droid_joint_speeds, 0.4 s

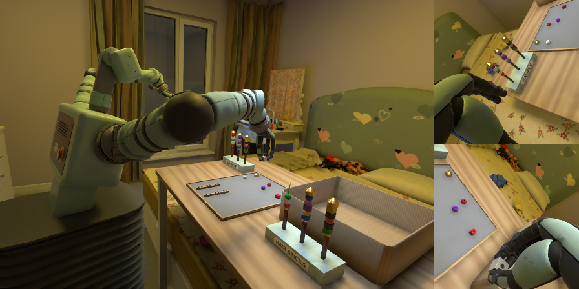R joints 93 120 -68 119 114 -69 49, 472 -424 998, 0 0 -100, 100 -5 0, 12, tips 13 27 105, 18 50 106, 3 52 105. L joints -15 135 46 95 154 -63 6, 529 240 1078, 0 0 -100, -77 64 0, 81, tips 13 10 103, 18 -89 104, 3 -90 105. Torso joints 139. Base. Camera -140 -858 1209, 66 71 -23, 74 -67 5

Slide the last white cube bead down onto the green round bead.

[0.11, 0.38, -0.32, -0.49, 0.53, 0.04, -1.06, 1.00, 0.000, 0.000, 0.000, 0.000, 0.000, 0.000, 0.000, 0.000, 0.000, -0.01, 0.00, 0.00, 0.00, 0.00, 0.01, -0.01, 0.00, 0.000, 0.000, 0.000, 0.000, 0.000, 0.000, 0.000, 0.000, 0.000, 0.002, 0.000, 0.000, 0.000]
